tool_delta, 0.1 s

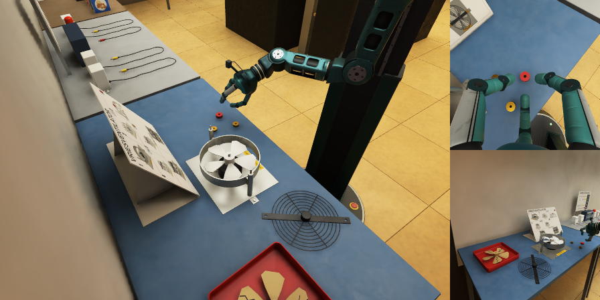R -14 620 872, -62 77 15, 61 36 71, 42, tips 0 -29 152, 25 15 152, -25 15 153. Base. Camera 717, -3 72 69, 100 4 0

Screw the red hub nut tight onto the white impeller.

R500500506495493500501t500500500i500501500m500501500 B500500500
